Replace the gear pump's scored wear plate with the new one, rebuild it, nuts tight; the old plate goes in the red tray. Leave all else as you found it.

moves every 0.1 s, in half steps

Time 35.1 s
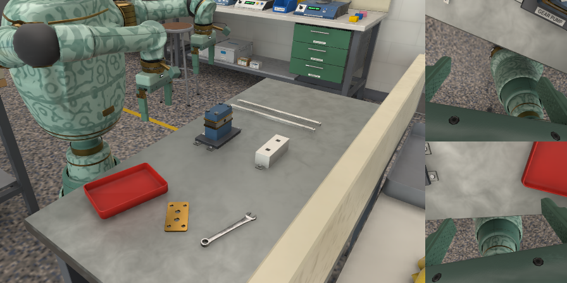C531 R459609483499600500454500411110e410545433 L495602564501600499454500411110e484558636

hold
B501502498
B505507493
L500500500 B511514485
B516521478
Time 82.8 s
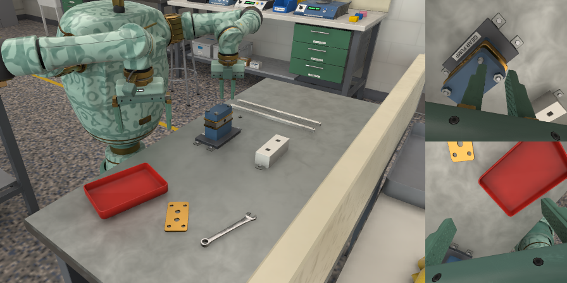C531 R457603447500600500401500485110e387552431 L514619530501600500599499485025e540565600

L465498433498604501500
L466498435498602501500
L466498439498594501500
L470502448500582500500
L480512466499564498500e489546458
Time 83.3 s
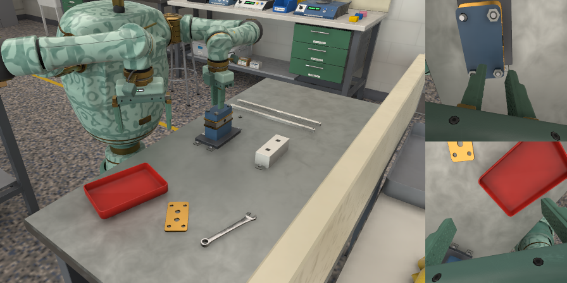C531 R457603447500600500401500485110e387552431 L506619514501600500553500415025e538572580

L491520482497546499500e491564478
L497526495498524501500e494558492
L500526500500508500500e497542499
L498516501
hold
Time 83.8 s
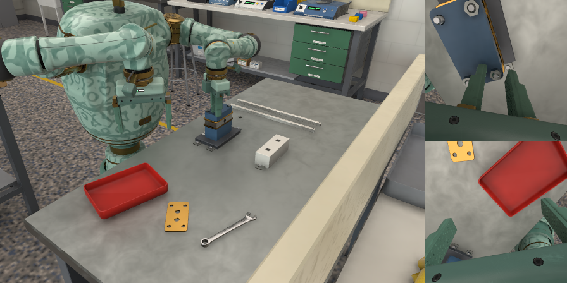C531 R457603447500600500401500485110e387552431 L505624513501600500539499408025e537585576

hold
hold
L501500502500500500475
hold
hold
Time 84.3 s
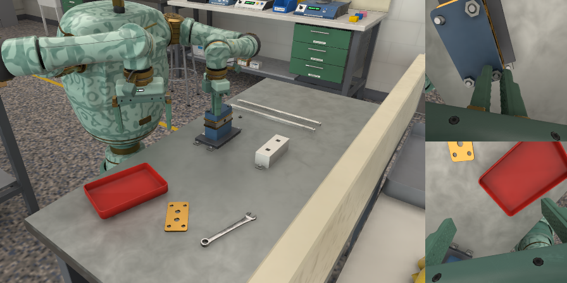C531 R457603447500600500401500485110e387552431 L505624513501600500539499408012e537585577

hold
L500498500500492500500
L500498500500452500500
L500498500500408500500
L500498500500388500500
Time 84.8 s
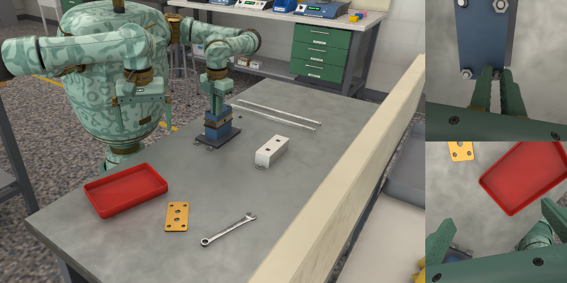C531 R457603447500600500401500485110e387552431 L505624513500600500576499435012e537581577

L500498500499386498500
L500498500499386498500
L498498501500384500500
L498498501500384500500
L498498501500386500500
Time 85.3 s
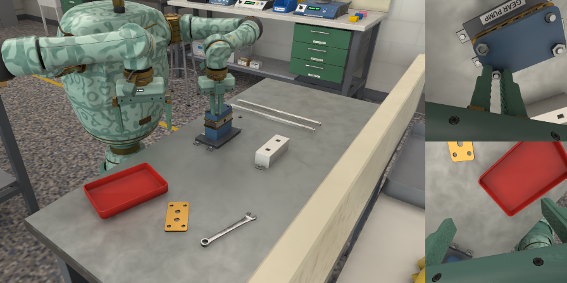C531 R457603447500600500401500485110e387552431 L505624513501600499593500536012e538570578

L498498501500386500500
L498498501500386500500
L498498501500386500500
L498498501501384502500
L498498501501384502500
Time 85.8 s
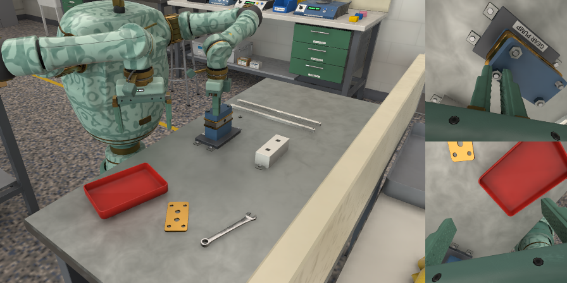C531 R457603447500600500401500485110e387552431 L505624513500600499513501599012e536559578

L498498501502384499500
L498498501502386499500
L497498499500386500500
L497498499500384500500
L499498498500384500500
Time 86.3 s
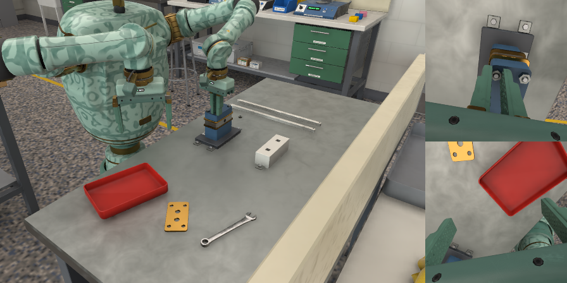C531 R457603447500600500401500485110e387552431 L505624513500600499418501558012e533549577

L499498498500386500500
L499498498500386500500
L499498498500386500500
L499498498500384500500e471452488
L500498500500384500500e477464492
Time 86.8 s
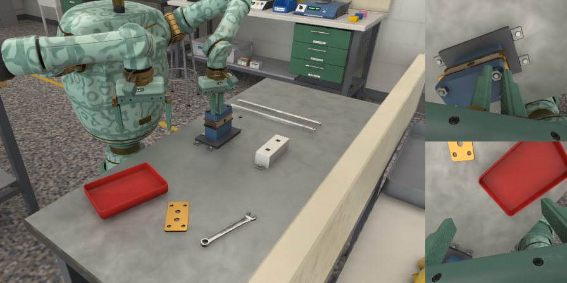C531 R457603447500600500401500485110e387552431 L505624513500600499411500455012e527538574

L502498499500386500500e488484495
L502498499500386500500e497496499
L502498499499384498500e497496499
L502500499499384498500e496496497
L502500499500386500500
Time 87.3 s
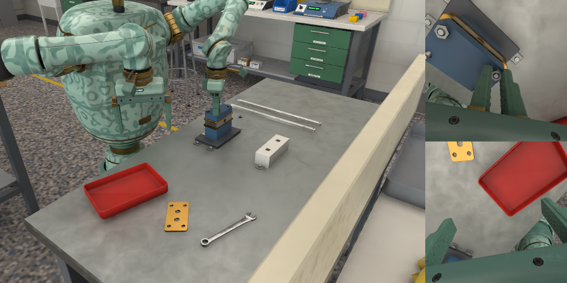C531 R457603447500600500401500485110e387552431 L505624513500600499497499400012e525535573

L500500500500386500500
L500500500502392499500
L502500499502432499500
hold
L502500499499498498500
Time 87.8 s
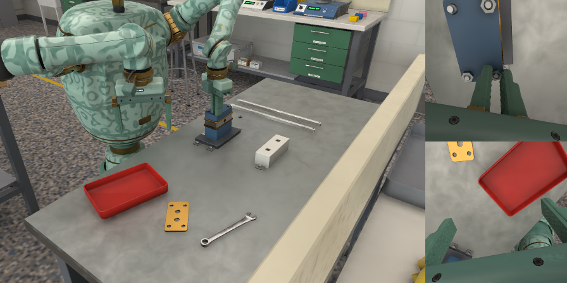C531 R457603447500600500401500485110e387552431 L505624513500600500556500417012e519528570

hold
hold
L502500499500504500513
L502498499500512500500
L500500500499554498500
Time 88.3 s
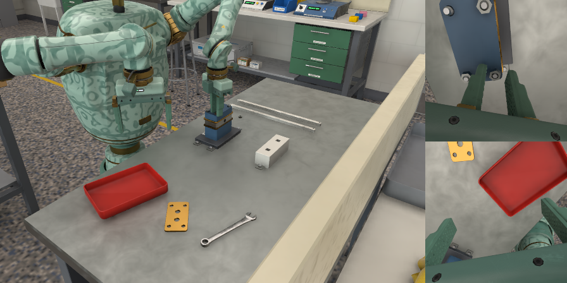C531 R457603447500600500401500485110e387552431 L506624512500600499549499413025e519528571

L499500503499596498500
L499500503500616500500
L500498500500620500500
L500498500500620500500
L498500501500620500500
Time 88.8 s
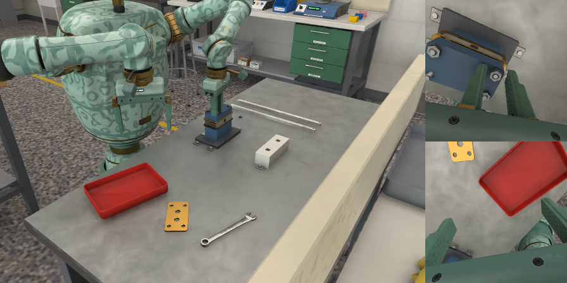C531 R457603447500600500401500485110e387552431 L506624513501600499446500416025e528539575

L499500503500618500500
L501500502500618500500
L500500500500620500500
L500500500500620500500
L498500501500618500500
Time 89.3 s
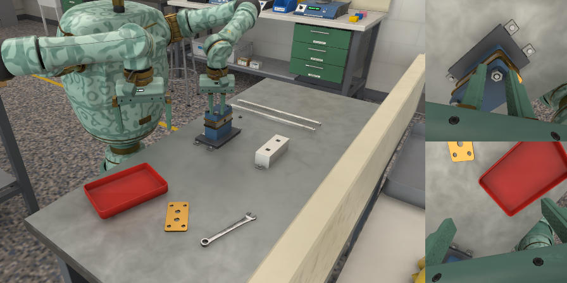C531 R457603447500600500401500485110e387552431 L506624513500600499401500512025e534552577

L498500501500618500500
L498500501500620500500
L500500500500620500500
L500500500500618500500
L498500501500618500500
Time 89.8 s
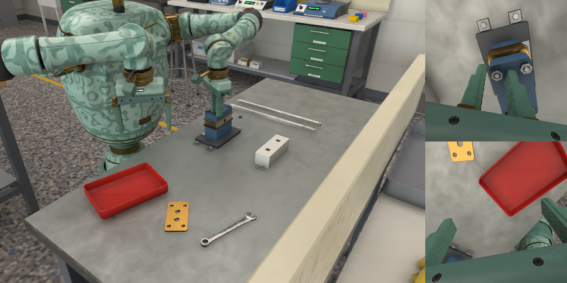C531 R457603447500600500401500485110e387552431 L506624513500600500467500594025e537563578

L498498501500620500500
L498498501500620500500
L500500500500618500500
L500500500500618500500
L500500500500620500500
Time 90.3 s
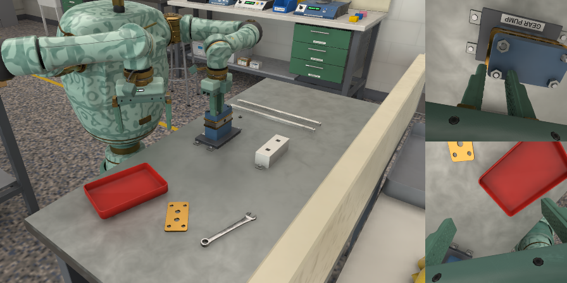C531 R457603447500600500401500485110e387552431 L506624513500600500570499571025e538573577

L498500501498620501500
L498500501498618501500
L500500500500618500500
L498500501500620500500e495544494
L498500501500620500500
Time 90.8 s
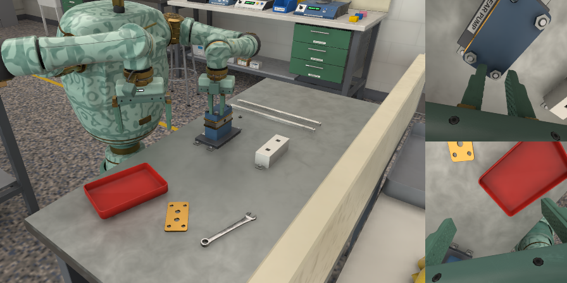C531 R457603447500600500401500485110e387552431 L506624513500600500595499468025e537584577

L500500500500618500500
L500498500500610500475e487540493
L498500501500570500500
hold
L502500499500504500500
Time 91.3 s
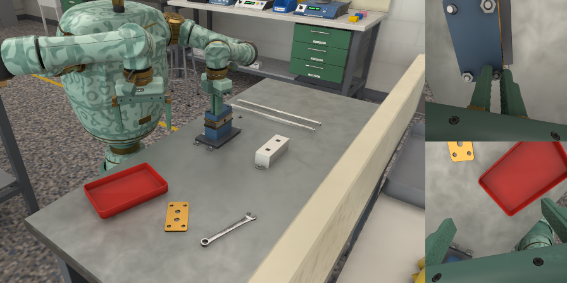C531 R457603447500600500401500485110e387552431 L505624513501600500556500417012e534592575

L502500499500492500500
L502500499499448498500
L502498499499404498500
L500498500500382500500
L501498502500378500500e510458506
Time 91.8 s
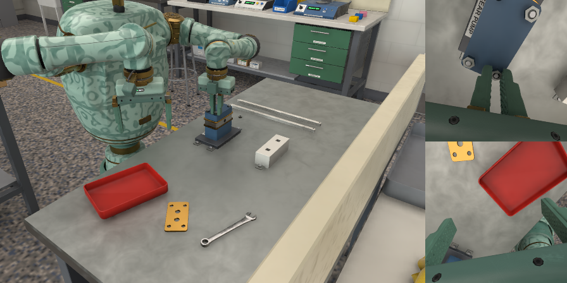C531 R457603447500600500401500485110e387552431 L505624513500600499596500472012e536586576

L501498502502378499500
L501498502502378499500
L500498500499378498500
L500498500499380498500
L500498500502380499500
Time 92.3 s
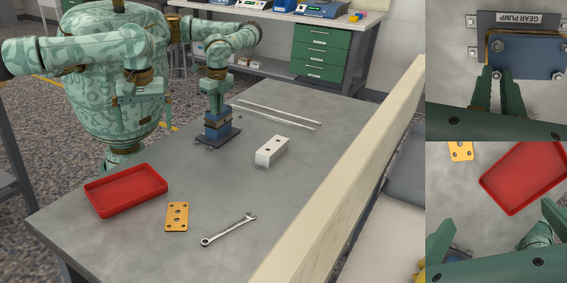C531 R457603447500600500401500485110e387552431 L505624513500600499567500575012e538574578

L500498500502380499500e499464498
L500498500500380500500
L500498500500380500500
L500498500500380500500
L500498500502382499500
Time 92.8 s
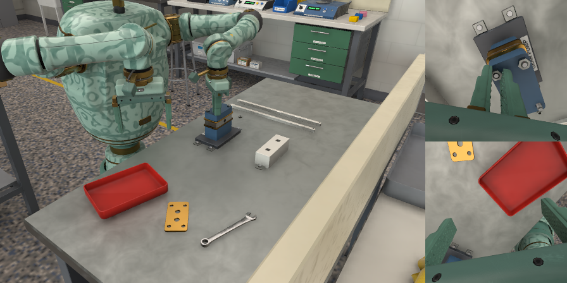C531 R457603447500600500401500485110e387552431 L505624513500600499461500592012e537564578

L500498500502380499500
L500498500499380498500
L500498500499380498500
L500498500500380500500
L500498500500380500500
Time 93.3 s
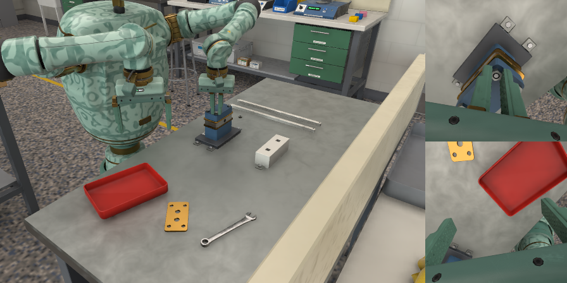C531 R457603447500600500401500485110e387552431 L505624513500600499400500505012e534552577

L500498500500380500500
L502498499500382500500
L502498499502382499500
L502498499502380499500
L502498499499380498500
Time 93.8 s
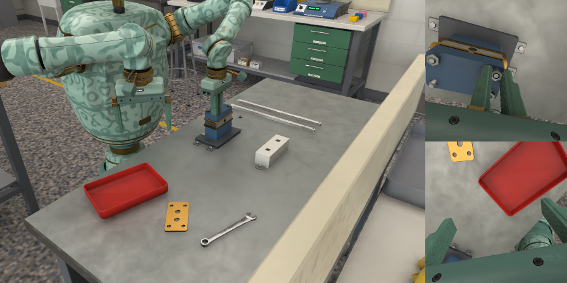C531 R457603447500600500401500485110e387552431 L505624513500600499452500412012e529541575

L502498499499380498500
L502498499500380500500
L502498499500380500500
L502498499501390497500
L502498499501430497500
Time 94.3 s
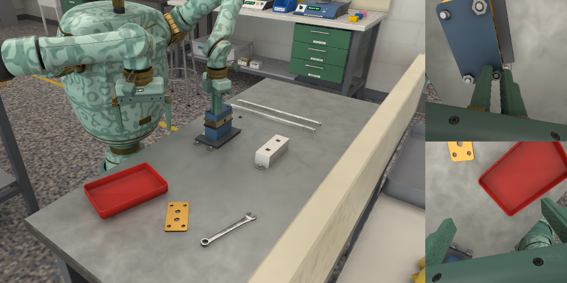C531 R457603447500600500401500485110e387552431 L505624513500600499552499415012e520529571

hold
hold
hold
L503498501500502500513
L503498501500512500500
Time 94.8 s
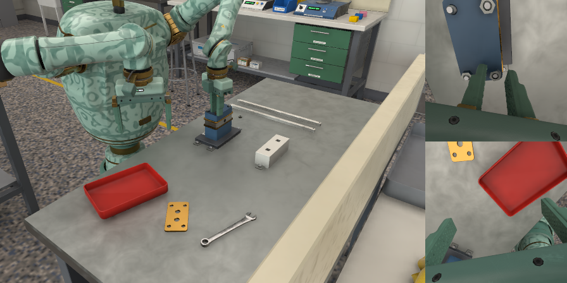C531 R457603447500600500401500485110e387552431 L506624513500600499556499417025e519528571

L498498501500554500500
L496500500499598498500
L498500501500616500500
L501500502500618500500
L501500502500620500500
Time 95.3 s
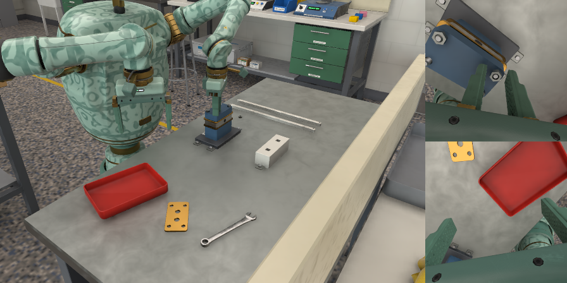C531 R457603447500600500401500485110e387552431 L506624513501600499467499406025e527537574

L498500501500620500500
L498500501500618500500
L498500501500618500500
L498500501500620500500
L498500501500620500500
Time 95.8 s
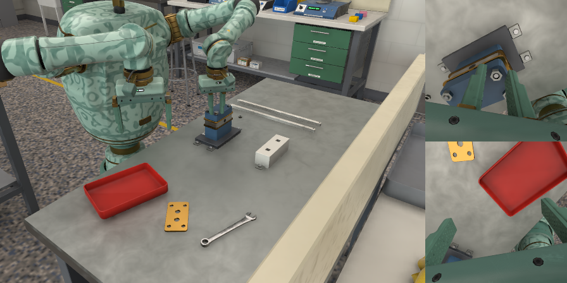C531 R457603447500600500401500485110e387552431 L505624513500600499401500489025e533550577

L500500500500620500500
L500500500500620500500
L500498500500618500500
L498498501500618500500
L498500501500620500500
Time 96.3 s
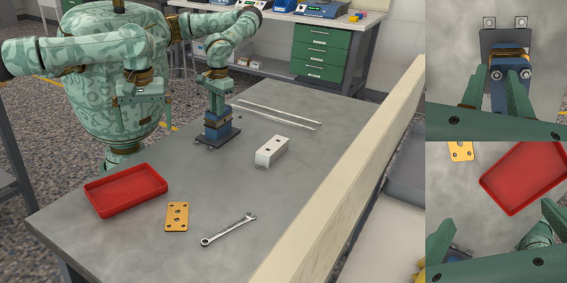C531 R457603447500600500401500485110e387552431 L505624513500600499447500585025e537561578

L498500501500620500500
L500500500500618500500
L500500500500618500500
L498500501500620500500
L498500501499620498500
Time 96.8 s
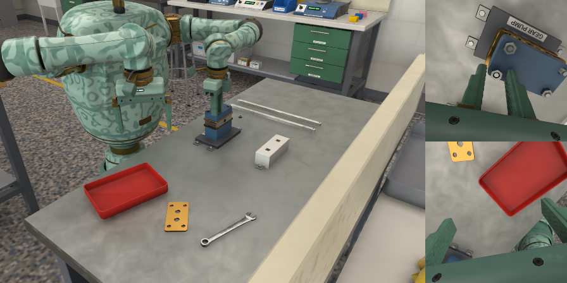C531 R457603447500600500401500485110e387552431 L506624513500600500553500585025e538572577

L498500501500620500500
L500498500500620500500
L500498500500618500500
L499500503500618500500
L499500503500620500500
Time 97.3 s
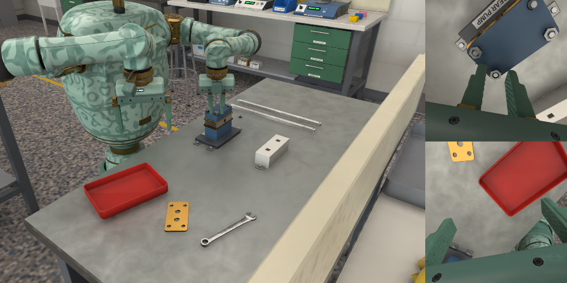C531 R457603447500600500401500485110e387552431 L506624513501600500599499490025e537582577

L500500500500620500500
L499500498501618502500e489544492
L498500501500610500475
L498500501500570500500
hold
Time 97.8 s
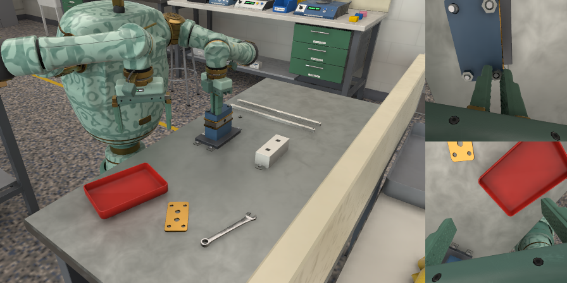C531 R457603447500600500401500485110e387552431 L505624513501600500556499417013e535592575

L502500499500504500500
L502500499500492500500
L500500500500448500500
L500500500499402498500e507470505
L500500500499382498500
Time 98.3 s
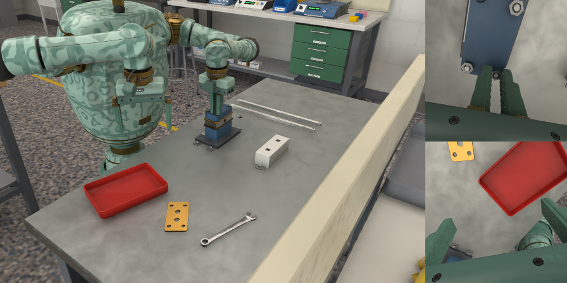C531 R457603447500600500401500485110e387552431 L505624513501600499588499452012e536588576

L500500500500380500500
L500500500500380500500
L500500500500380500500
L500500500500380500500
L500500500500380500500e503464505
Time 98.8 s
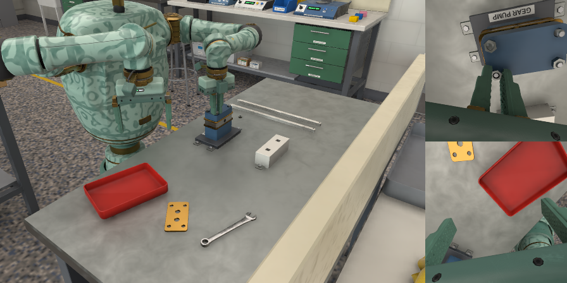C531 R457603447500600500401500485110e387552431 L505624513500600499581500558012e538576577

L500500500502382499500
L500500500502380499500
L500500500500380500500
L500500500500380500500
L500500500500382500500
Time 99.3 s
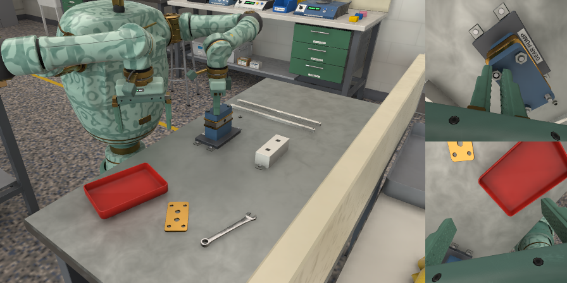C531 R457603447500600500401500485110e387552431 L505624513500600499483500598012e537565578

L500500500502380499500
L500500500502380499500
L500500500500380500500
L500500500499382498500
L500500500502380499500
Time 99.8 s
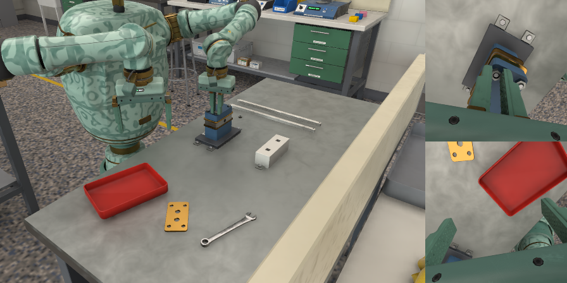C531 R457603447500600500401500485110e387552431 L505624513500600499404500527012e535554578

L500500500500380500500
L500498500500380500500
L500498500500380500500
L500498500502382499500
L502498499501382497500
